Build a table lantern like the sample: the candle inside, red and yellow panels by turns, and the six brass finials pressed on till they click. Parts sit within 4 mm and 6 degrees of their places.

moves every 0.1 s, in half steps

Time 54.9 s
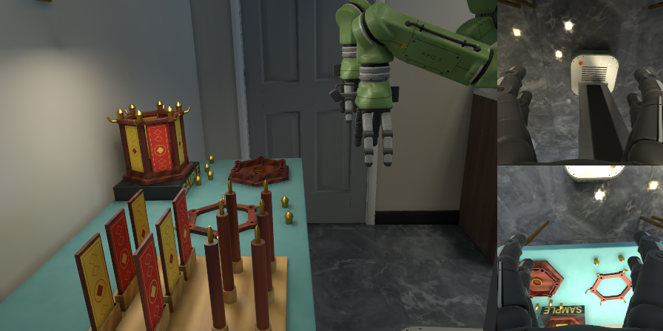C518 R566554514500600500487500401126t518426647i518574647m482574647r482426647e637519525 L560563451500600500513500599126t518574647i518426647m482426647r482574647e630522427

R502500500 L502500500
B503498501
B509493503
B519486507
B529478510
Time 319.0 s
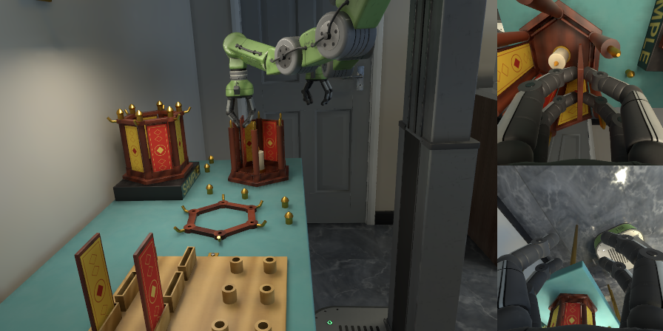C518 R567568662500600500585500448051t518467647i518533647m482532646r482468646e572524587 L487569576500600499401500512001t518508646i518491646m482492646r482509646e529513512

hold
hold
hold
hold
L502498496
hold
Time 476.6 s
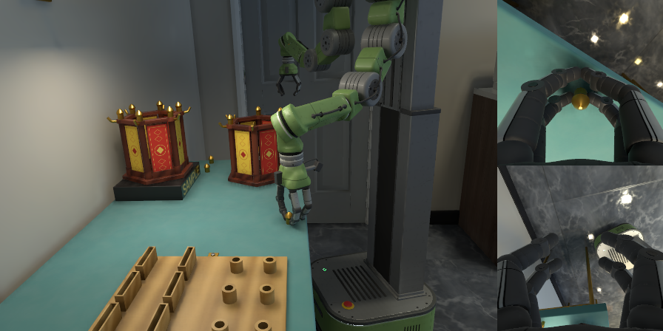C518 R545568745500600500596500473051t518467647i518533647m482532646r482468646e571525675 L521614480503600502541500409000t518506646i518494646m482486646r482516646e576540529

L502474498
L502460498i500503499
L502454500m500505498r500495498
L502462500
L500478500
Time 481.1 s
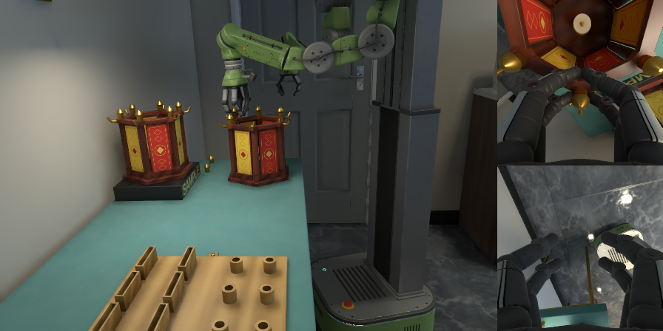C518 R545568746500600500596500473051t518467647i518533647m482532646r482468646e571525675 L484562586503600499441501420000t518507646i518494646m482485647r482517646e553518563

hold
L503502496
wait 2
Lt500498499
Lt500502499i500498499m500502499r500498499
Lt500510500i500490500m500496500r500503500
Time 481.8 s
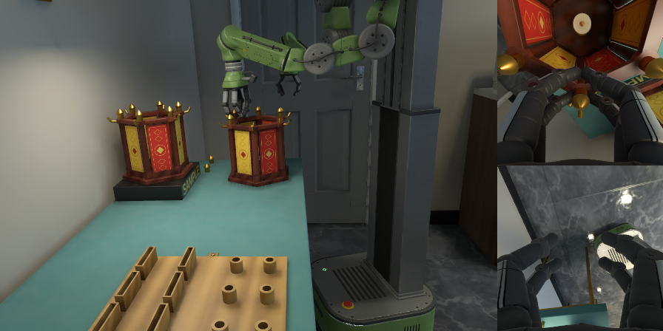C518 R545568746500600500596500473051t518467647i518533647m482532646r482468646e571525675 L484563586503600499441501420000t518508646i518494646m482485646r482517646e554518563

Lt500515500i500484500m500492500r500506500
Lt500513501i500485501m500492500r500506500
hold
hold
Lm500499500
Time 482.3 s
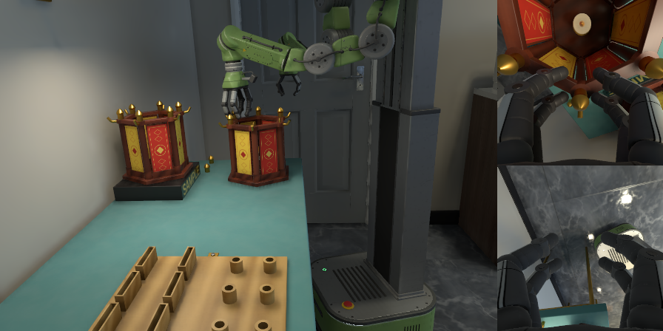C518 R545568746500600500596500473051t518467647i518533647m482532646r482468646e571525675 L484563586503600499441501420029t518523647i518478646m482477646r482523646e554518563

L502496498
L502484498
L502470498
L501462496
L501462496
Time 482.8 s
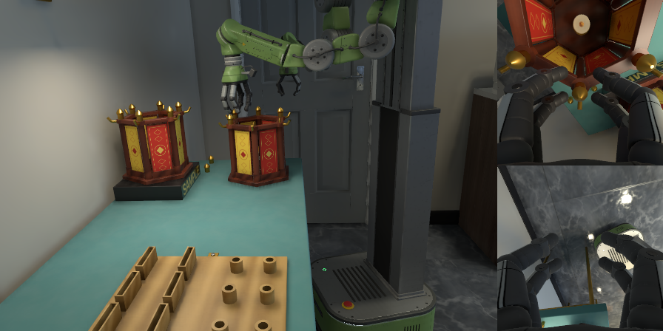C518 R545568746500600500596500473051t518467647i518533647m482532646r482468646e571525675 L484557586503600499441501420029t518523647i518477646m482477646r482523646e553515563

Re500502502 L503476496e498474500
L502490498
L502498498
Lt500497500i500502500m500502500r500498500
Lt500495500i500505500m500505500r500496500
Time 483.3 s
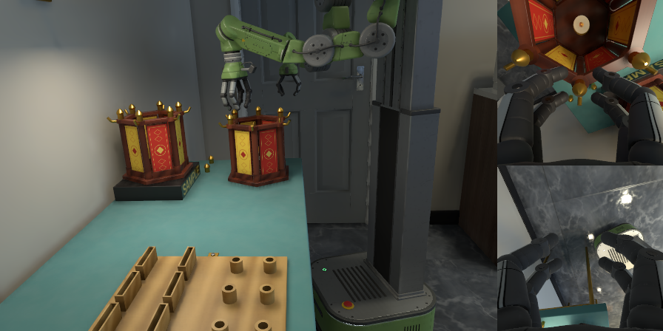C518 R545568745500600500596500473051t518467647i518533647m482532646r482468646e571526675 L484555586503600499441501420028t518521647i518478646m482478646r482523646e553512563

Lt500495500
Lt500495500i500505500m500505500r500496500
Lt500495500i500505500m500505500r500496500
Lt500495500i500505500m500505500r500496500
Lt500495500i500505500m500505500r500496500
